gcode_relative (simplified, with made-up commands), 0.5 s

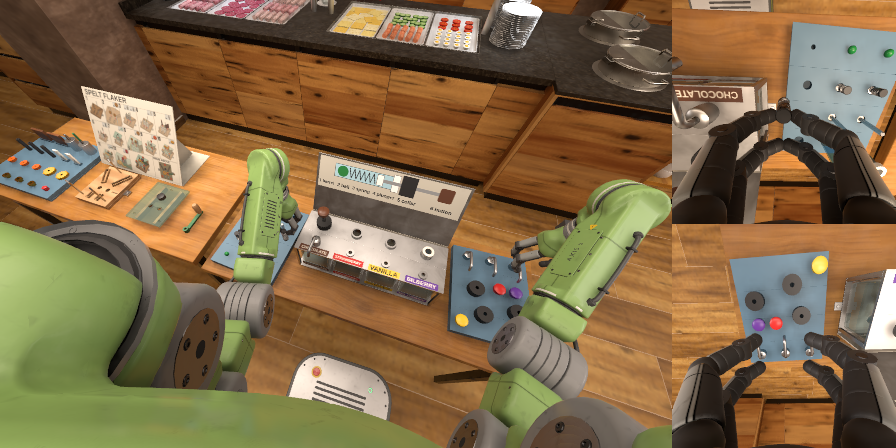R 494 -379 236, 0 0 -100, 4 100 0, 46, tips 18 -31 147, 18 31 146, -18 31 146, -18 -31 146. L 466 290 170, 1 1 -100, 4 100 1, 12, tips 18 13 146, 18 -15 147, -18 -6 143, -18 6 143. Base. Camera 100 19 836, 52 16 -84, 28 -96 0

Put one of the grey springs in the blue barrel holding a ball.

T1 G91 G1 X-0.1 Y-0.3 Z-0.1 A0.0 B0.0 C0.0 S46.3
T2 G91 G1 X20.6 Y-105.3 Z75.0 A0.0 B0.0 C0.0 S0.0
